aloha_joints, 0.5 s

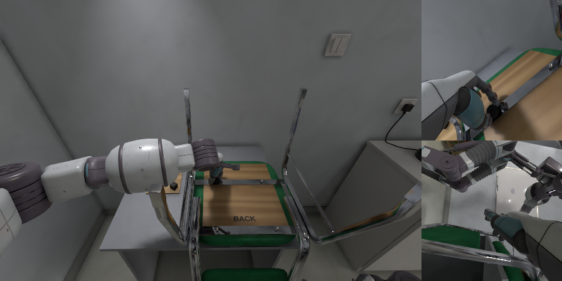R joints 10 22 23 97 111 -100 -154, 441 -319 696, 62 69 -37, -61 72 33, 0, tips 83 118 98, 33 101 130, 7 105 137. L joints 97 32 -86 106 37 -74 71, 740 -18 838, 0 0 -100, -99 14 0, 0, tips 5 -45 152, 39 -74 154, 9 -55 87. Torso joints 431. Base. Head 0 35. Camera 226 0 1402, 81 0 -58, 0 -100 0
[1.694, 0.555, -1.495, 1.847, 0.642, -1.296, 1.243, 0.00, 0.005, -0.045, 0.152, 0.039, -0.074, 0.154, 0.009, -0.055, 0.087, 0.173, 0.390, 0.393, 1.695, 1.936, -1.749, -2.682, 0.00, 0.083, 0.118, 0.098, 0.033, 0.101, 0.130, 0.007, 0.105, 0.137, 0.431, 0.000, 0.000, 0.000, 0.001, 0.619]

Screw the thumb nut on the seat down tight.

[1.694, 0.555, -1.495, 1.846, 0.642, -1.295, 1.242, 0.12, 0.013, -0.033, 0.153, 0.032, -0.084, 0.154, 0.009, -0.055, 0.087, 0.173, 0.390, 0.393, 1.695, 1.936, -1.750, -2.682, 0.00, 0.084, 0.118, 0.099, 0.033, 0.101, 0.130, 0.007, 0.105, 0.137, 0.431, 0.000, 0.000, 0.000, 0.001, 0.619]
